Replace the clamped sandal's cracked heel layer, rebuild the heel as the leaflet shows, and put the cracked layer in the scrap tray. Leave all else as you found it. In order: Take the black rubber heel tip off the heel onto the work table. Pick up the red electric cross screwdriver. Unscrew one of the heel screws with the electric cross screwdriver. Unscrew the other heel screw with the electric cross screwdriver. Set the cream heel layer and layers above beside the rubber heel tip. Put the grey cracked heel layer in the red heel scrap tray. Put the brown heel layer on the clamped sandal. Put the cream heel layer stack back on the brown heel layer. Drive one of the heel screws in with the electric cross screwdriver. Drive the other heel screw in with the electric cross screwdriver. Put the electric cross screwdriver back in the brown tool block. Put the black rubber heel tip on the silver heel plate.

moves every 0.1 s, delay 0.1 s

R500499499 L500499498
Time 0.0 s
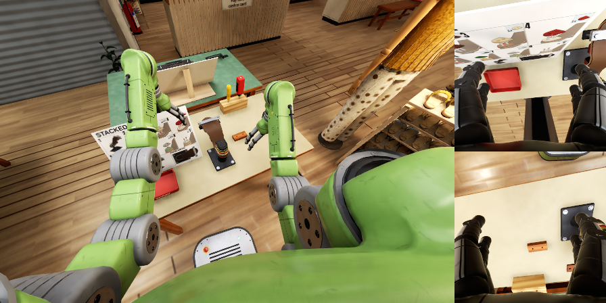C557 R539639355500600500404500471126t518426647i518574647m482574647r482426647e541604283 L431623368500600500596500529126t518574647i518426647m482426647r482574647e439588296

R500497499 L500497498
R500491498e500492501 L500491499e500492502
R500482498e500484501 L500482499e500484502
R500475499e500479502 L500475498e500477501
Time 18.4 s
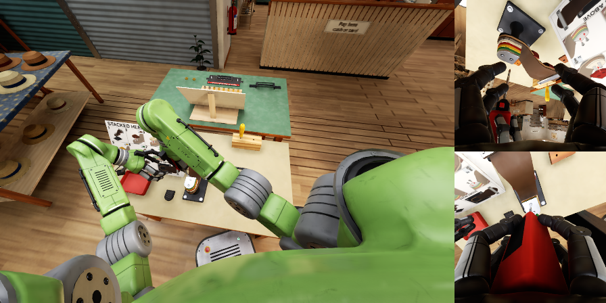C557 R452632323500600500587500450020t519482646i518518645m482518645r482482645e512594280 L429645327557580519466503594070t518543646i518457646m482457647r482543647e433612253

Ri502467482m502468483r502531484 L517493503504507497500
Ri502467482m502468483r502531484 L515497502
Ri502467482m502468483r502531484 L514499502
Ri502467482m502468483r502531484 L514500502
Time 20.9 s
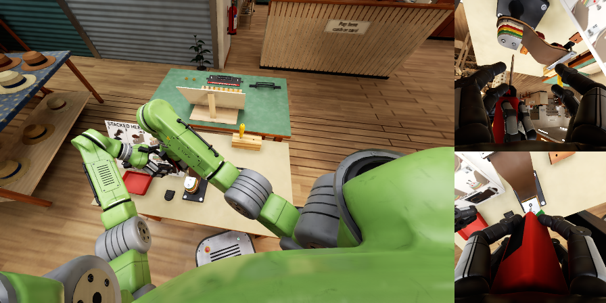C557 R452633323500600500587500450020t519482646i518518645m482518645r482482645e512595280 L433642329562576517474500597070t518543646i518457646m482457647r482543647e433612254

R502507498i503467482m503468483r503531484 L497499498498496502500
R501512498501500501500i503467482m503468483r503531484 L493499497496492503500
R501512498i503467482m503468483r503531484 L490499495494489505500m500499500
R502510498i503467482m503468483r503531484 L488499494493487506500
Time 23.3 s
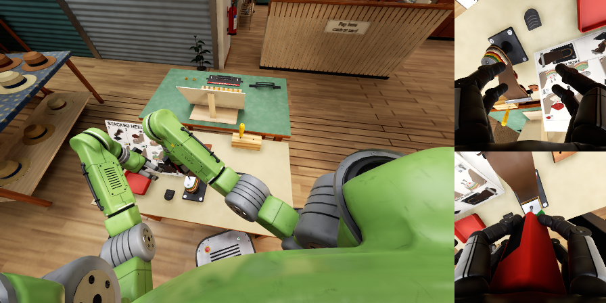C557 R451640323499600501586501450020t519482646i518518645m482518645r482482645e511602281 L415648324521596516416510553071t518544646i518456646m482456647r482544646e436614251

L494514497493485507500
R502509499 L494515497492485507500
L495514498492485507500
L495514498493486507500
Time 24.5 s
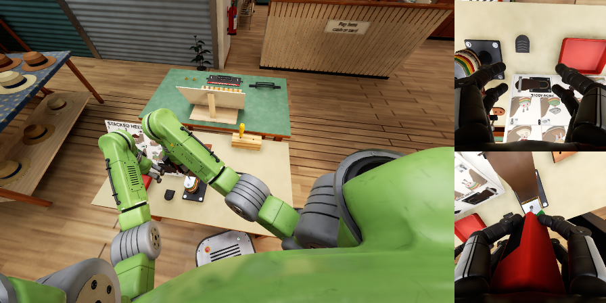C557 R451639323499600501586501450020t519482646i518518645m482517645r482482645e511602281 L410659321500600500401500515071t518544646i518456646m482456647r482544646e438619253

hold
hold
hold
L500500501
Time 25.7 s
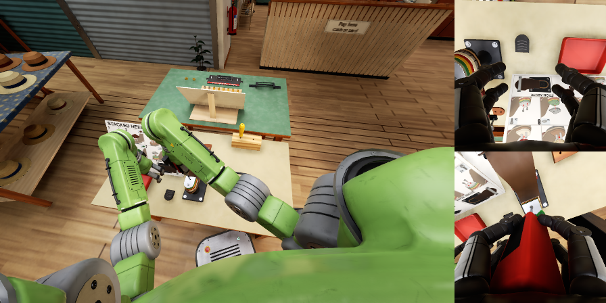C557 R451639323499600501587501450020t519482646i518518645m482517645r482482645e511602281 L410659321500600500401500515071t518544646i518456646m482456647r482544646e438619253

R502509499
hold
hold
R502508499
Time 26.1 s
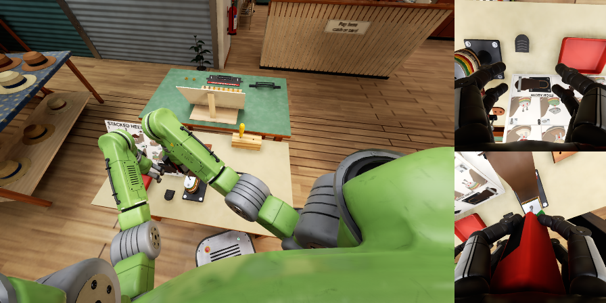C557 R451639323499600501587501450020t519482646i518518645m482517645r482482645e511601281 L410660321500600500401500515071t518544646i518456646m482456647r482544646e438619253

hold
hold
hold
hold
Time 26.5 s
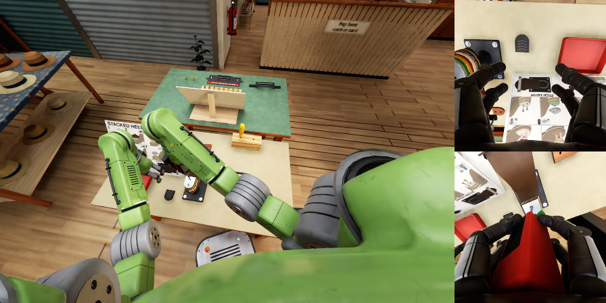C557 R451639323499600501587501450020t519482646i518518645m482517645r482482645e511601280 L410659321500600500401500515071t518544646i518456646m482456647r482544646e438618253

R502505499500494499500
R502501499500489499500
R502494499500492500500
R502486499
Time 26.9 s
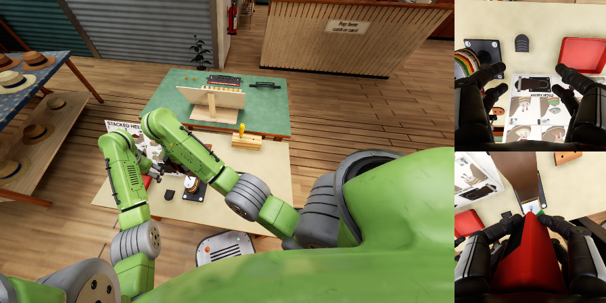C557 R452638322500600500591500459020t519482646i518518645m482517645r482482645e512600280 L410660321500600500401500515071t518544646i518456646m482456647r482544646e438618253

R502481499
R501482497500500500500
R500488491500503500500
R499495485500506500500 L501500499
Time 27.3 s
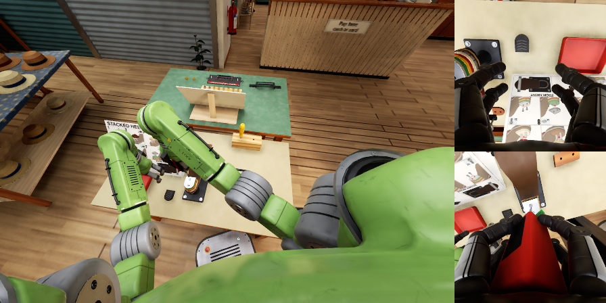C557 R452632322500600501591501458020t519482646i518518645m482517645r482482645e512596280 L410659321500600500401500515071t518544646i518456646m482456647r482544646e438618252

R499499483500507500500
R499499485500506500500
R500499491
hold
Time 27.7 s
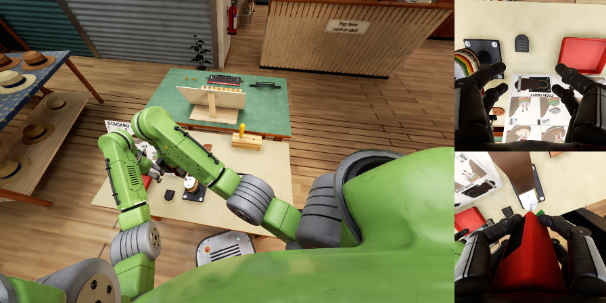C557 R451632316500600501587501450020t519482646i518518645m482517645r482482645e513596277 L410660321500600500401500515071t518544646i518456646m482456647r482544646e438618252

R501499499
hold
hold
R501505499
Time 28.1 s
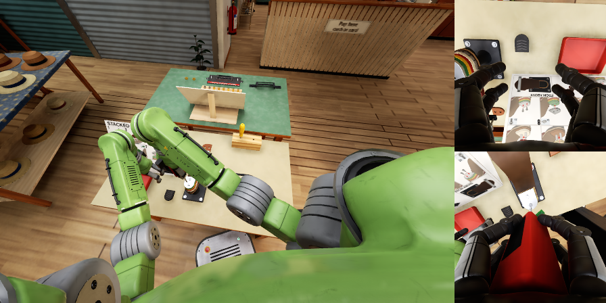C557 R451632315500600501587501450020t519482646i518518645m482517645r482482645e513596277 L410660321500600500401500515071t518544646i518456646m482456647r482544646e438619252

R500511498
R501513498
R501512499500500500500
R501510500
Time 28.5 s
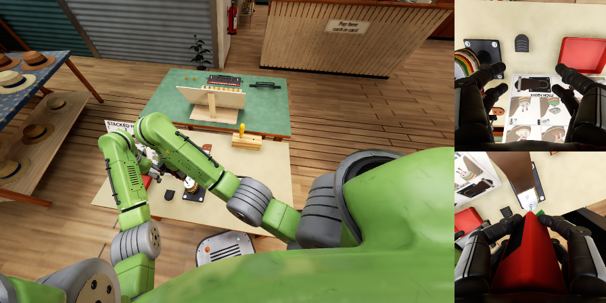C557 R451637315500600501587500450020t519482646i518518645m482517645r482482645e513600277 L410660321500600500401500515071t518544646i518456646m482456647r482544646e438619252

R501507499
R501506499
R501506499
R502507499
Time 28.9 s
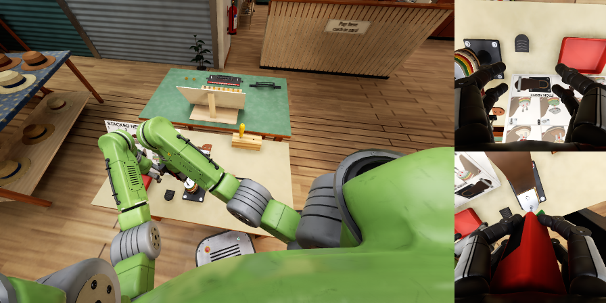C557 R450640315500600501587501450020t519482646i518518645m482517645r482482645e513603277 L410660321500600500401500515071t518544646i518456646m482456647r482544646e438619252

R502509499
hold
hold
hold
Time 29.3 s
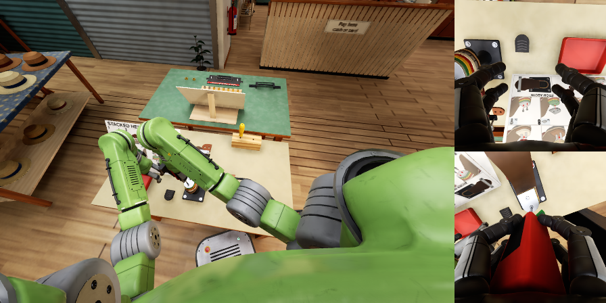C557 R450640316499600501587501450020t519482646i518518645m482517645r482482645e512603277 L410660321500600500401500515071t518544646i518456646m482456647r482544646e438619253

hold
hold
hold
hold
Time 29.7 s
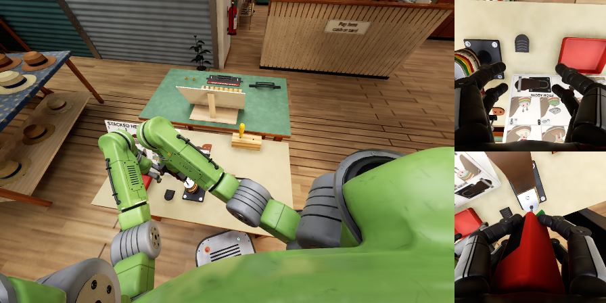C557 R450640316499600501587501450020t519482646i518518645m482517645r482482645e512603277 L410660321500600500401500515071t518544646i518456646m482456647r482544646e438619253

hold
hold
hold
hold
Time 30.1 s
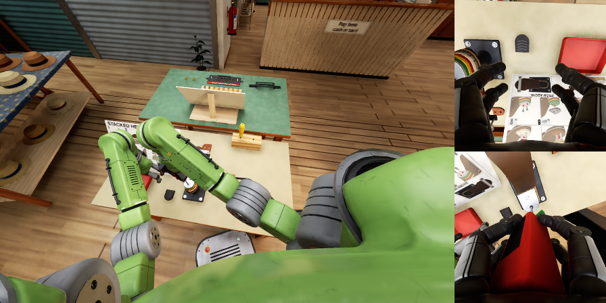C557 R450640316499600501587501450020t519482646i518518645m482517645r482482645e512603277 L410660321500600500401500515071t518544646i518456646m482456647r482544646e438619253

hold
hold
hold
hold
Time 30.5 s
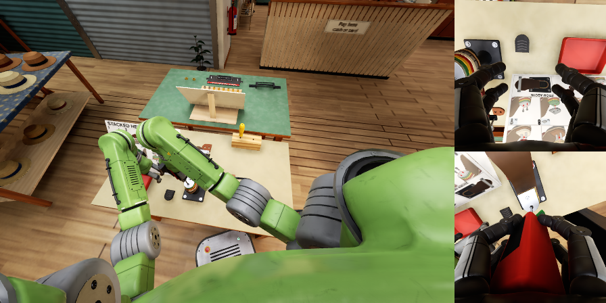C557 R450640316499600501587501450020t519482646i518518645m482517645r482482645e512603278 L410660321500600500401500515071t518544646i518456646m482456647r482544646e438619253

R502510499
hold
R502510500
hold
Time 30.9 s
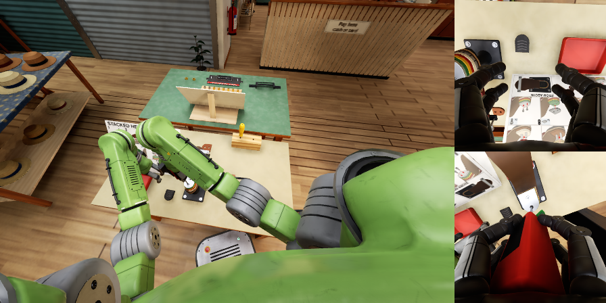C557 R450639316499600501587501450020t519482646i518518645m482517645r482482645e512603278 L410660321500600500401500515071t518544646i518456646m482456647r482544646e438619253

hold
R503510499
hold
hold
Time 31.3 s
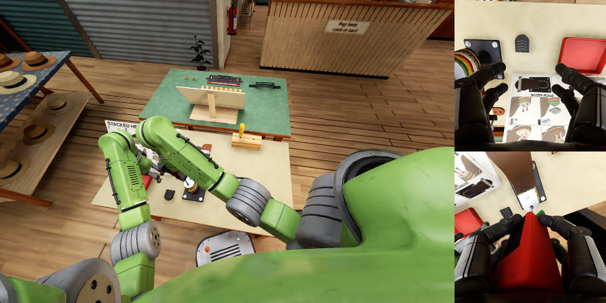C557 R450639316499600501587501450020t519482646i518518645m482517645r482482645e512602278 L410660321500600500401500515071t518544646i518456646m482456647r482544646e438619253

hold
hold
R502510499
hold
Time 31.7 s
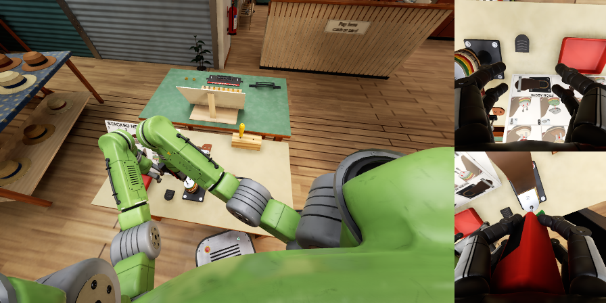C557 R450639316499600501587501450020t520482646i518518645m482517645r482482645e512602278 L410660321500600500401500515071t518544646i518456646m482456647r482544646e438619253

hold
R502509499
hold
R502508499
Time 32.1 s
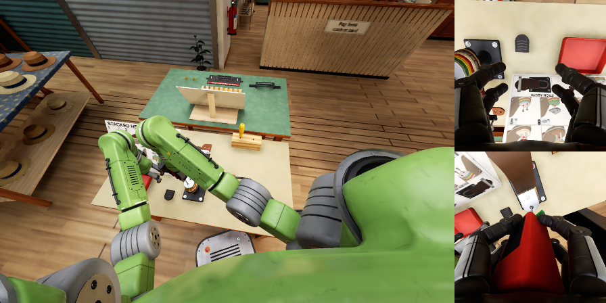C557 R450639316499600501587501450020t520482646i518518645m482517645r482482645e512602278 L410660321500600500401500515071t518544646i518456646m482456647r482544646e438619253

hold
hold
hold
hold
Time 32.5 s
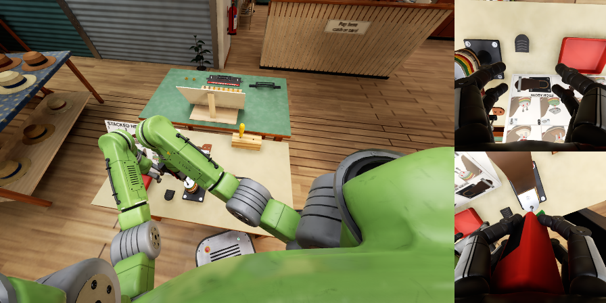C557 R450639316499600501587501450020t520482646i518518645m482517645r482482645e512602277 L410660321500600500401500515071t518544646i518456646m482456647r482544646e438619253

hold
hold
hold
hold
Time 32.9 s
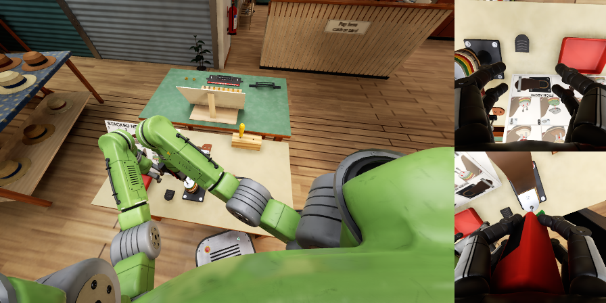C557 R450639316499600501587501450020t520482646i518518645m482517645r482482645e512602277 L410660321500600500401500515071t518544646i518456646m482456647r482544646e438619253

hold
hold
hold
hold
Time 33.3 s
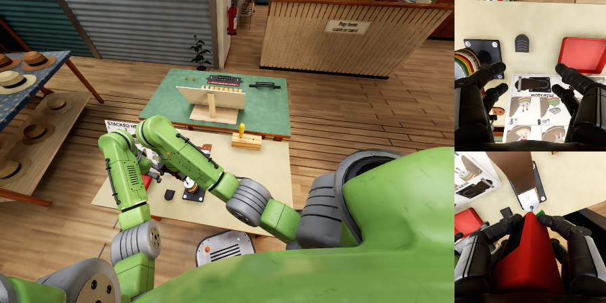C557 R450639316499600501587501450020t520482646i518518645m482517645r482482645e512602277 L410660321500600500401500515071t518544646i518456646m482456647r482544646e438619253

hold
hold
hold
hold
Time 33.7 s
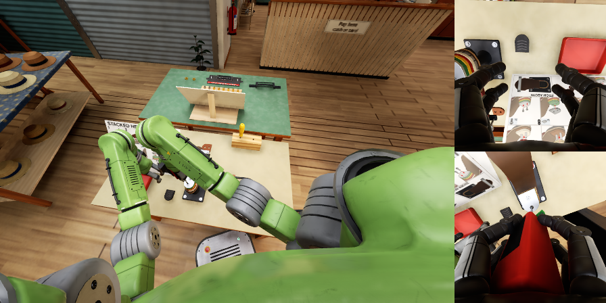C557 R450639316499600501587501450020t520482646i518518645m482517645r482482645e512602277 L410660321500600500401500515071t518544646i518456646m482456647r482544646e438619253

hold
hold
hold
hold
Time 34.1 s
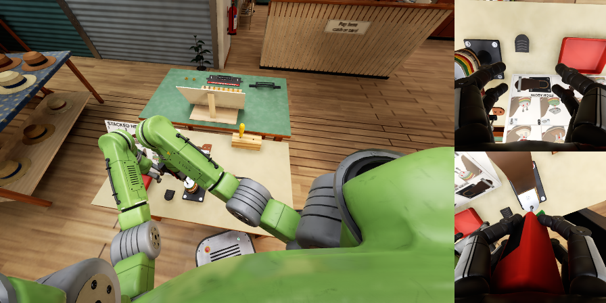C557 R450639316499600501587501450020t520482646i518518645m482517645r482482645e512602277 L410660321500600500401500515071t518544646i518456646m482456647r482544646e438619253

hold
hold
hold
hold
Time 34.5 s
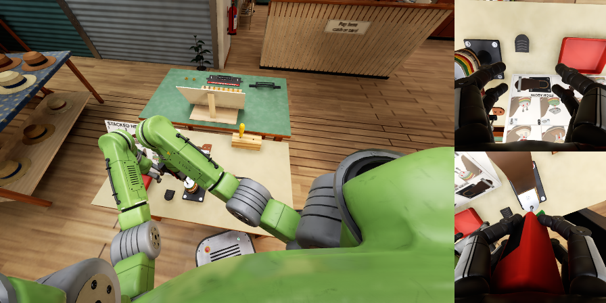C557 R450639316499600501587501450020t520482646i518518645m482517645r482482645e512602277 L410660321500600500401500515071t518544646i518456646m482456647r482544646e438619253

hold
hold
hold
hold
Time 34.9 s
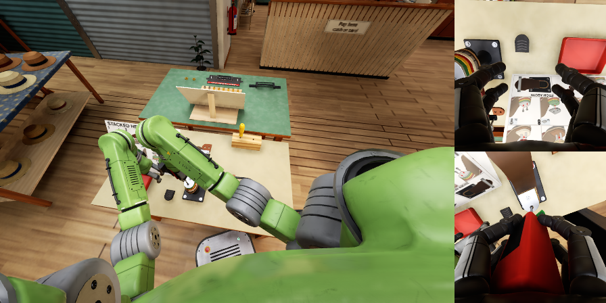C557 R450639316499600501587501450020t520482646i518518645m482517645r482482645e512602277 L410660321500600500401500515071t518544646i518456646m482456647r482544646e438619253

hold
hold
hold
hold
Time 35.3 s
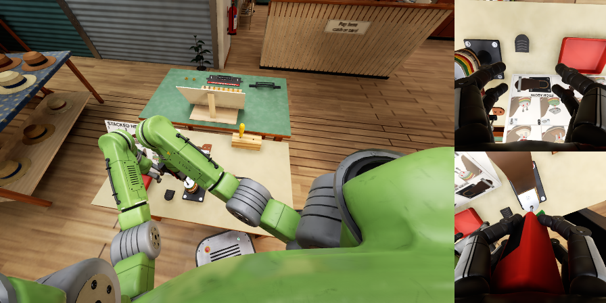C557 R450639316499600501587501450020t520482646i518518645m482517645r482482645e512602277 L410660321500600500401500515071t518544646i518456646m482456647r482544646e438619253

hold
hold
hold
hold
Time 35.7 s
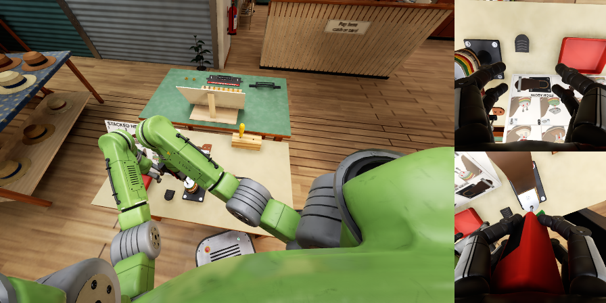C557 R450639316499600501587501450020t520482646i518518645m482517645r482482645e512602277 L410660321500600500401500515071t518544646i518456646m482456647r482544646e438619253

hold
hold
hold
hold
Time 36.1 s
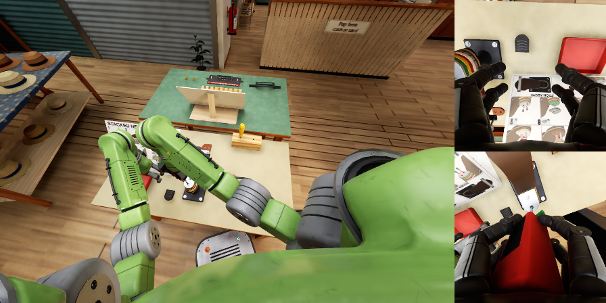C557 R450639316499600501587501450020t520482646i518518645m482517645r482482645e512602277 L410660321500600500401500515071t518544646i518456646m482456647r482544646e438619253

hold
hold
hold
hold
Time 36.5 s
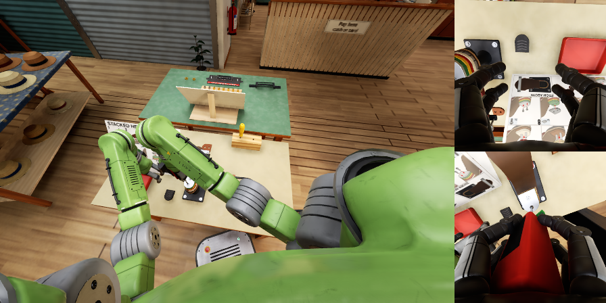C557 R450639316499600501587501450020t520482646i518518645m482517645r482482645e512602277 L410660321500600500401500515071t518544646i518456646m482456647r482544646e438619253

hold
hold
hold
hold
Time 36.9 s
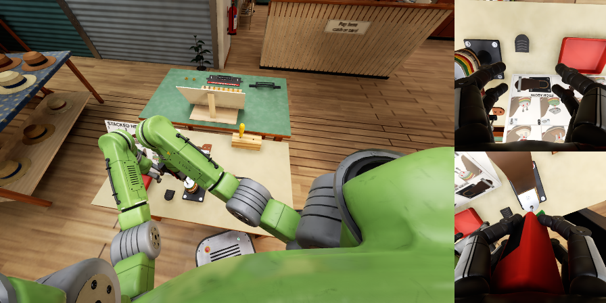C557 R450639316499600501587501450020t520482646i518518645m482517645r482482645e512602277 L410660321500600500401500515071t518544646i518456646m482456647r482544646e438619253

hold
hold
hold
hold
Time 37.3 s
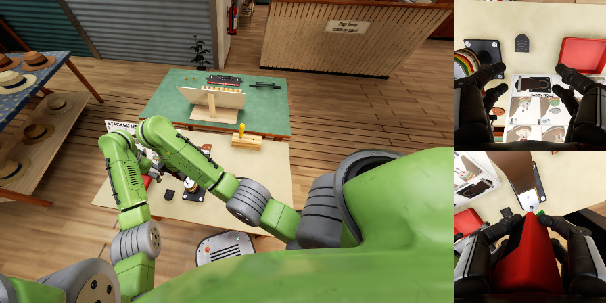C557 R450639316499600501587501450020t520482646i518518645m482517645r482482645e512602277 L410660321500600500401500515071t518544646i518456646m482456647r482544646e438619253

hold
hold
hold
hold
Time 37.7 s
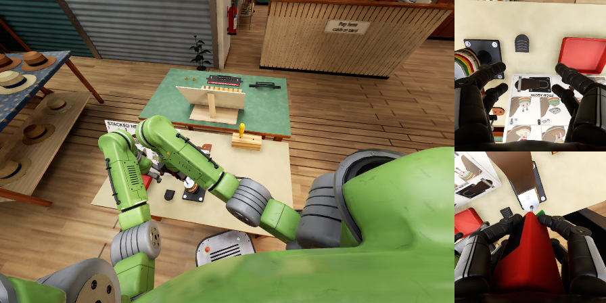C557 R450639316499600501587501450020t520482646i518518645m482517645r482482645e512602277 L410660321500600500401500515071t518544646i518456646m482456647r482544646e438619253

hold
hold
hold
hold
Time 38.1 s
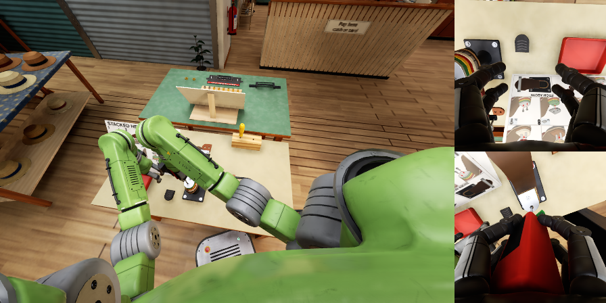C557 R450639316499600501587501450020t520482646i518518645m482517645r482482645e512602277 L410660321500600500401500515071t518544646i518456646m482456647r482544646e438619253

hold
hold
hold
hold
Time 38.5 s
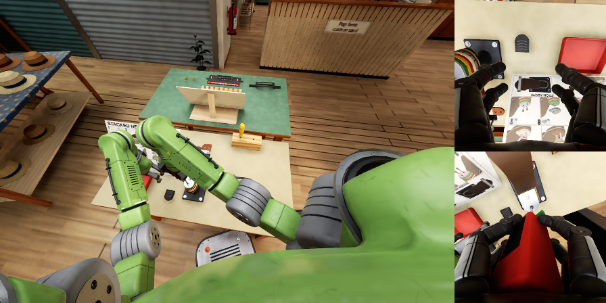C557 R450639316499600501587501450020t520482646i518518645m482517645r482482645e512602277 L410660321500600500401500515071t518544646i518456646m482456647r482544646e438619253

hold
hold
hold
hold
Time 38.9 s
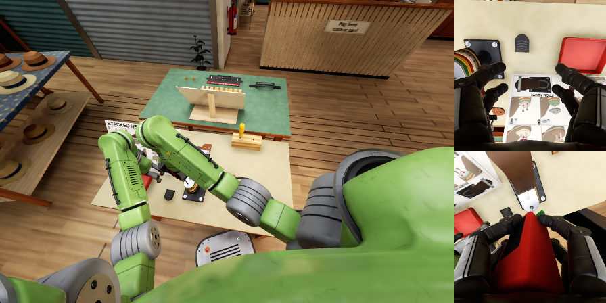C557 R450639316499600501587501450020t520482646i518518645m482517645r482482645e512602277 L410660321500600500401500515071t518544646i518456646m482456647r482544646e438619253

hold
hold
hold
hold
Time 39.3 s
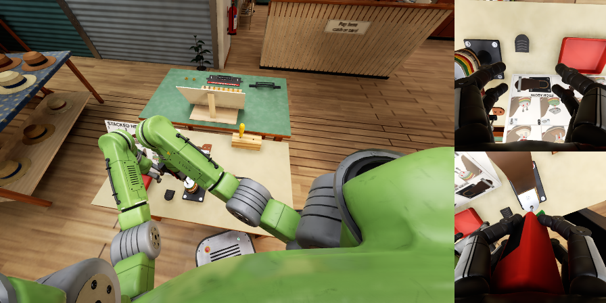C557 R450639316499600501587501450020t520482646i518518645m482517645r482482645e512602277 L410660321500600500401500515071t518544646i518456646m482456647r482544646e438619253

hold
hold
hold
hold
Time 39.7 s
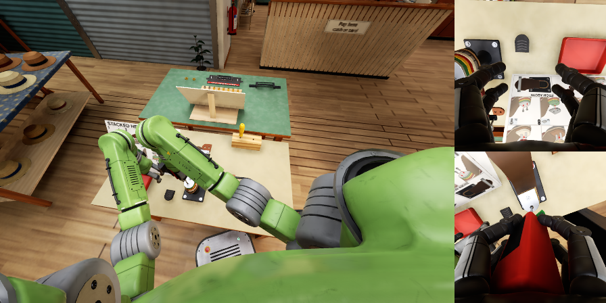C557 R450639316499600501587501450020t520482646i518518645m482517645r482482645e512602277 L410660321500600500401500515071t518544646i518456646m482456647r482544646e438619253

hold
hold
hold
hold
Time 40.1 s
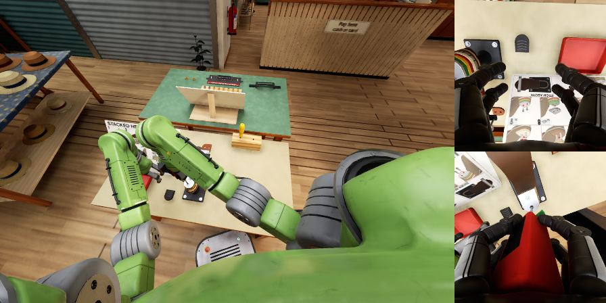C557 R450639316499600501587501450020t520482646i518518645m482517645r482482645e512602277 L410660321500600500401500515071t518544646i518456646m482456647r482544646e438619253

hold
hold
hold
hold
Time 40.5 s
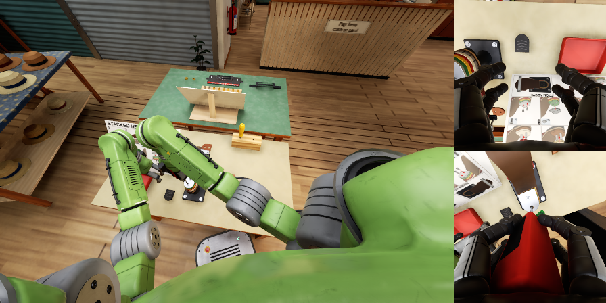C557 R450639316499600501587501450020t520482646i518518645m482517645r482482645e512602277 L410660321500600500401500515071t518544646i518456646m482456647r482544646e438619253

hold
hold
hold
hold
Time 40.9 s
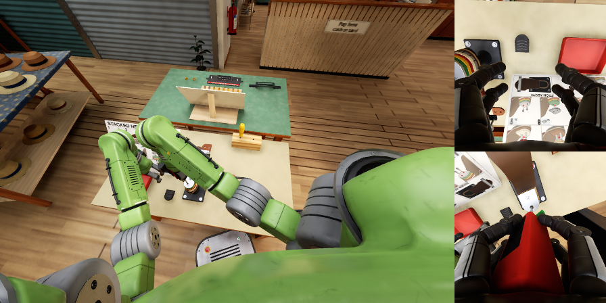C557 R450639316499600501587501450020t520482646i518518645m482517645r482482645e512602277 L410660321500600500401500515071t518544646i518456646m482456647r482544646e438619253

hold
hold
hold
hold
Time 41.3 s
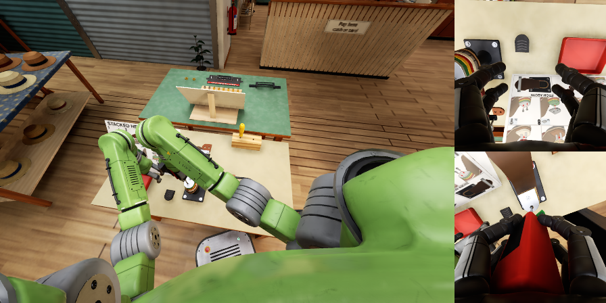C557 R450639316499600501587501450020t520482646i518518645m482517645r482482645e512602277 L410660321500600500401500515071t518544646i518456646m482456647r482544646e438619253

hold
hold
hold
hold
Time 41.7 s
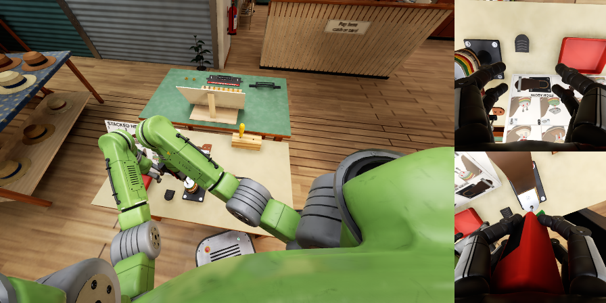C557 R450639316499600501587501450020t520482646i518518645m482517645r482482645e512602277 L410660321500600500401500515071t518544646i518456646m482456647r482544646e438619253

hold
hold
hold
hold
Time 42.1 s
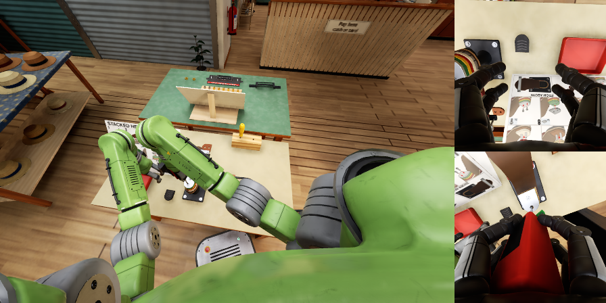C557 R450639316499600501587501450020t520482646i518518645m482517645r482482645e512602277 L410660321500600500401500515071t518544646i518456646m482456647r482544646e438619253

hold
hold
R503505499499495500500
R503500499499490500500
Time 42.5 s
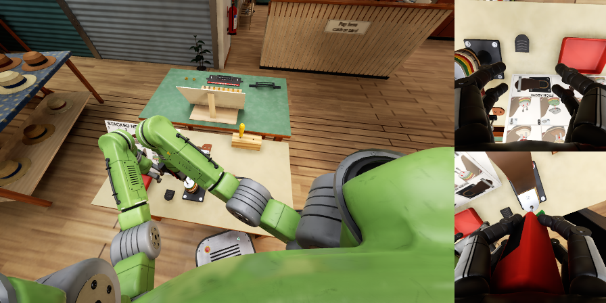C557 R450639316499600501587501451020t520482646i518518645m482517645r482482645e512602277 L410660321500600500401500515071t518544646i518456646m482456647r482544646e438619253

R502492499500492500500
R502483500500498500500
R506479508500505500500
R510482518500510500500
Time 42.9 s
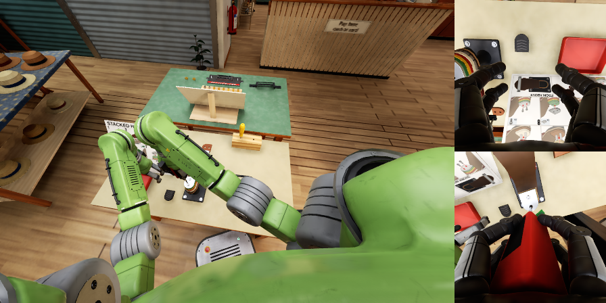C557 R451635316500600500591500458020t520482646i518518645m482517645r482482645e513599276 L410660321500600500401500515071t518544646i518456646m482456647r482544646e438618252

R514489526500515500500
R516494531500517500500 L503499500
R517497533501518500500 L510500501
R517498533501518500500 L520501501
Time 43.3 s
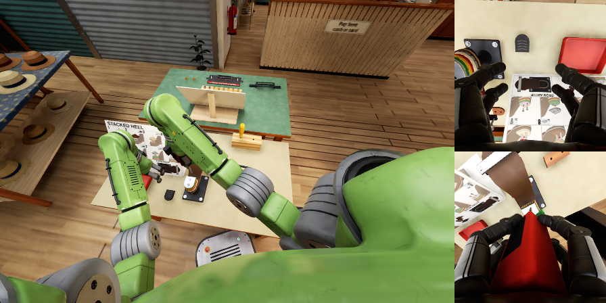C557 R457631328500600500579500438020t520482646i518518645m482517645r482482645e513595282 L411660321500600500401500515071t518544646i518456646m482456647r482544646e438619252

R517497532500518500500 L533501501
R517496531500518500500 L543501501
R518496531501518500500 L548501501
R518497532501518500500e502493517 L550502501
